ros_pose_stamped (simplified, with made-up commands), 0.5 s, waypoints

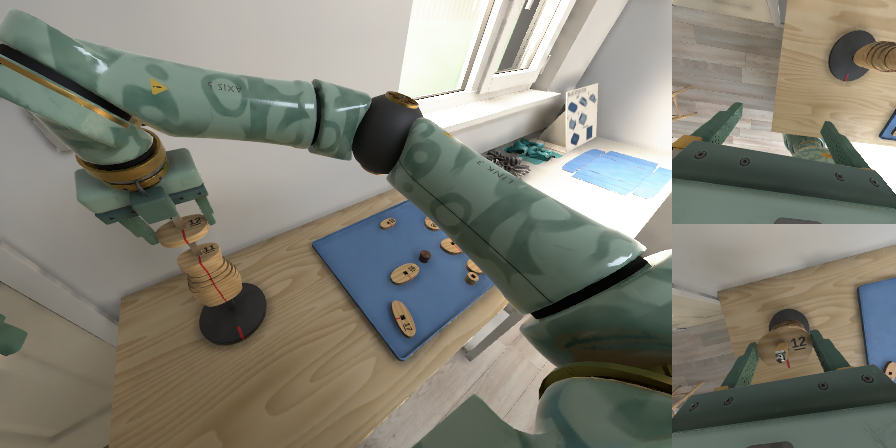R 536 52 284, 32 2 -95, 8 -100 0, 71. L 414 256 298, 0 0 -100, 0 -100 0, 110. Base. Head -28 42. Camera 193 -39 520, 66 -35 -67, -47 -88 0
right_pose: {position: {x: 0.5362, y: 0.0525, z: 0.2837}, orientation: {x: -0.986, y: -0.040, z: -0.160, w: 0.004}}
right_gripper: {position: 0.0714}
left_pose: {position: {x: 0.4136, y: 0.2559, z: 0.2980}, orientation: {x: 1.000, y: 0.000, z: 0.000, w: 0.001}}
left_gripper: {position: 0.1100}
base: {forward: 0.0000, left: 0.0000, turn_left: 0.000}
head: {pan: -0.490, tilt: 0.731}

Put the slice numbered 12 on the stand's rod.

right_pose: {position: {x: 0.5351, y: 0.0526, z: 0.2386}, orientation: {x: -0.969, y: -0.039, z: -0.243, w: 0.008}}
right_gripper: {position: 0.0696}
left_pose: {position: {x: 0.4139, y: 0.2558, z: 0.2979}, orientation: {x: 1.000, y: 0.000, z: 0.000, w: 0.000}}
